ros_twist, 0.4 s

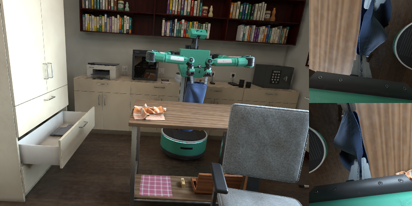R 471 -57 621, 36 13 -92, 93 -1 37, 7. L 470 69 623, 35 -14 -92, -93 -1 -36, 3. Base. Camera 2368 -402 909, -97 0 -26, -1 100 6

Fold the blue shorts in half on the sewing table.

right_twist: {linear: {x: 0.110, y: -0.001, z: -0.153}, angular: {x: 0.01, y: 0.07, z: 0.00}}
right_gripper: {position: 0.005}
left_twist: {linear: {x: 0.111, y: -0.002, z: -0.153}, angular: {x: 0.00, y: 0.06, z: 0.00}}
left_gripper: {position: 0.005}
cmd_vel: {linear: {x: 0.000, y: 0.000}, angular: {z: 0.000}}
